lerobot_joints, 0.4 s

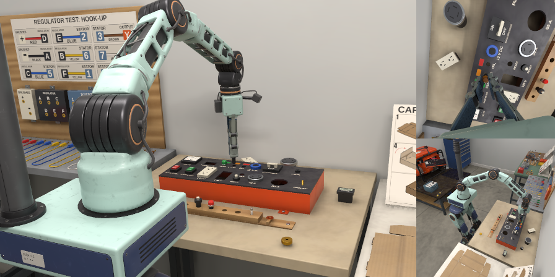R joints -13 58 -18 64 18 61 54, 669 38 118, 0 0 -100, -86 -50 0, 15. Torso joints 417. Base. Camera -578 -494 560, 86 43 -28, 43 -90 -6
{"j1.pos": -12.8, "j2.pos": 57.6, "j3.pos": -18.3, "j4.pos": 63.6, "j5.pos": 17.7, "j6.pos": 61.2, "j7.pos": 53.9, "grip.pos": 11, "t1.pos": 417.3, "forward.pos": 0.0, "left.pos": 0.0, "turn_left.pos": 0.0}

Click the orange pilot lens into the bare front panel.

{"j1.pos": -12.7, "j2.pos": 58.6, "j3.pos": -18.1, "j4.pos": 63.7, "j5.pos": 17.8, "j6.pos": 60.2, "j7.pos": 53.8, "grip.pos": 5, "t1.pos": 417.3, "forward.pos": 0.0, "left.pos": 0.0, "turn_left.pos": 0.0}
